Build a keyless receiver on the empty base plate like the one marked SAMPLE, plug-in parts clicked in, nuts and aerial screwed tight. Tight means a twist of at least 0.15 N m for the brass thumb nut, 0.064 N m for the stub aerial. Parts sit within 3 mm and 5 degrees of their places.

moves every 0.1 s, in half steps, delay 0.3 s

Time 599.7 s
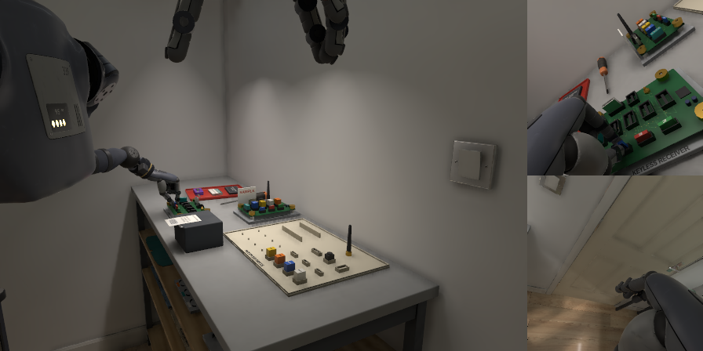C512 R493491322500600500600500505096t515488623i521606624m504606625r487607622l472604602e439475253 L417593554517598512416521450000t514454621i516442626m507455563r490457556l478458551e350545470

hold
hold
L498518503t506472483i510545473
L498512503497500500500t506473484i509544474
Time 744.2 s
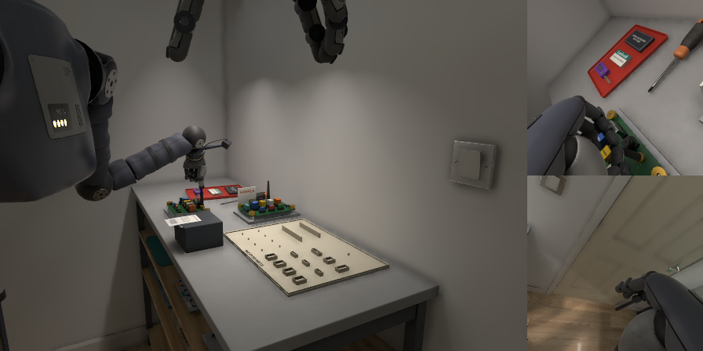C512 R493491323500600500600500505096t515488623i521606624m504606625r487607622l472604602e439475253 L443580549500600500511500401000t520464606i519446608m506455563r490458557l478458551e381557483

L500502500500604500500t499488494r499499500
L500502500498604499500
L500502500498602499500
L500502500501600498500e474438541
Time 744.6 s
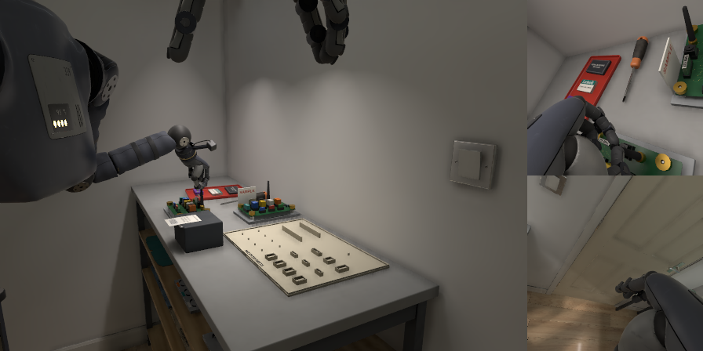C512 R493491323500600500600500505096t515488623i521606624m504606625r487607622l472604602e439475253 L444580549499600500451500413000t520464606i519446608m506455563r490458556l478458551e366548486

L500502500501600498500
L500502500498600499500e524464548
L499502502498602499500
L502502501498604499500
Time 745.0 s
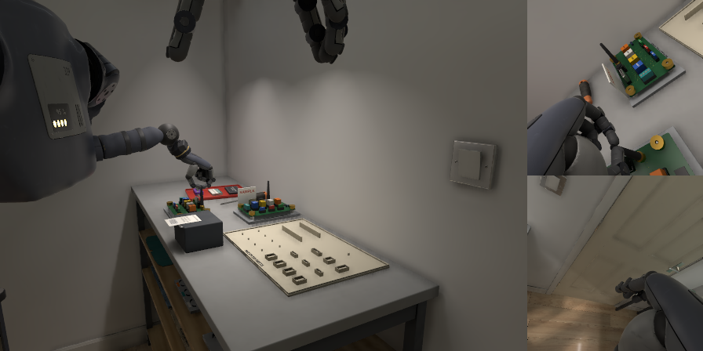C512 R493491323500600500600500505096t515488623i521606624m504606625r487607622l472604602e439475253 L444580549499600500408499462000t520464606i519446608m506455563r489457556l478458551e359537492

L502502501500606500500
L500502500500606500500
L500502500498606499500
L500502500498606499500
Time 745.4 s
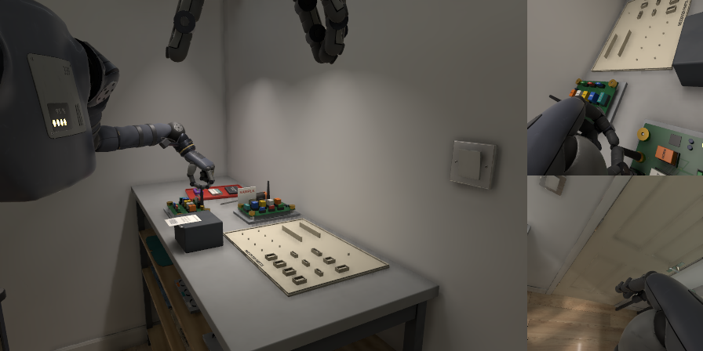C512 R493491322500600500600500505096t515488623i521606624m504606625r487607622l472604602e439475253 L445580549499600500411499546000t520464606i519446608m506455563r489457556l478458551e371528507

L500502500500606500500
L500502500500600500500t498490495i502512493e577452534
L500500503500564500500t500496498i501505497
L500502503500524500500t500501500i500499500
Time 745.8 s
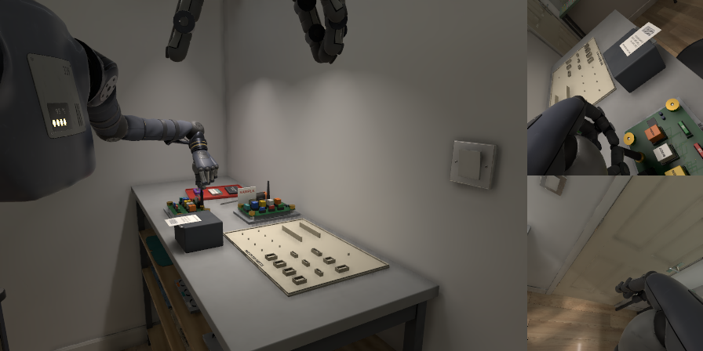C512 R493491323500600500600500505096t515488623i521606624m504606625r487607622l472604602e439475253 L444580548500600500472500596000t520464606i519446608m506455563r489457556l478458551e389519517

Lt500502500i500498500
Lt500504501i500497500
L500500503t500505501i499496500
Lt499504500i499491499m500501505r500501504l500500502
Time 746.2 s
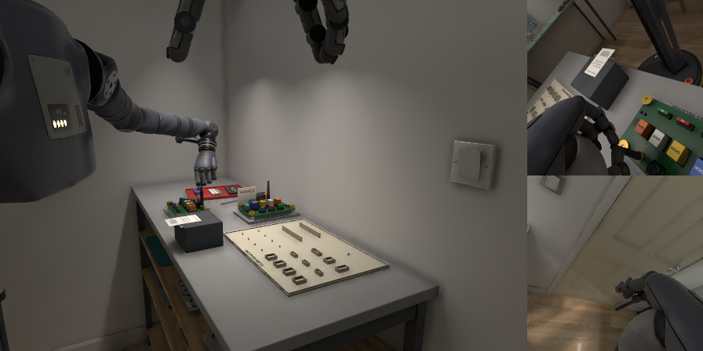C512 R493491322500600500600500505096t515488623i521606624m504606625r487607622l472604602e439475253 L444580548500600500500500600000t520465606i519446608m506455563r489457556l478458551e395515520

Lt498501500i498492499m500502507l500501503
Li499496500m500501508r501503504l501502506
Lm500500506r500501505l500501504
L500500500500496500500t499500500i500501500m500500504r500501505l500500503
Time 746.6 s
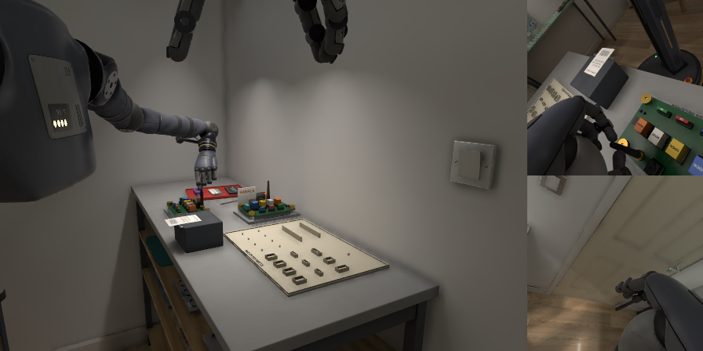C512 R493491323500600500600500505096t515488623i521606624m504606625r487607622l472604602e439475253 L444580549500600500500500600007t520470606i518438608m506456565r490458558l478458552e395515520

L503500500500460500500r500499503l500500502
L503502500500420500500m500500502r500500502
L496500502500400500500i500501500
L495498504500396500500l501501501
